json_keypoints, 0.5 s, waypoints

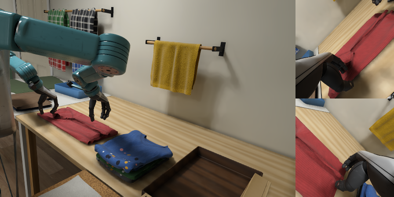R 441 -184 99, -9 0 -100, 99 7 -9, 44, tips 15 17 124, 21 77 126, 4 77 126. L 353 115 58, -14 1 -99, -99 4 14, 36, tips 15 -21 124, 21 -73 126, 4 -73 125. Base. Camera -101 -885 462, 76 59 -28, 63 -77 8
{"right": {"points": [451.7, -183.2, 218.4, 408.9, -186.0, 101.8, 473.0, -181.5, 96.0], "thumb": [15.0, 17.3, 124.4], "index": [21.2, 76.8, 125.7], "middle": [3.8, 76.8, 125.6]}, "left": {"points": [369.4, 114.8, 176.7, 324.6, 116.6, 61.9, 380.4, 114.3, 54.0], "thumb": [15.0, -21.2, 124.3], "index": [21.1, -72.8, 125.6], "middle": [4.0, -72.5, 125.4]}, "base": [0.0, 0.0, 0.000]}

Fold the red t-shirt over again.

{"right": {"points": [424.2, -135.1, 235.6, 386.0, -142.4, 116.9, 454.0, -128.6, 114.4], "thumb": [14.9, 13.9, 124.4], "index": [21.2, 79.5, 125.7], "middle": [3.8, 78.8, 125.6]}, "left": {"points": [382.3, 138.1, 213.7, 340.8, 147.7, 96.9, 404.2, 133.8, 91.4], "thumb": [14.8, -16.4, 124.3], "index": [21.1, -77.8, 125.6], "middle": [4.0, -77.6, 125.4]}, "base": [0.0, 0.1, 0.000]}
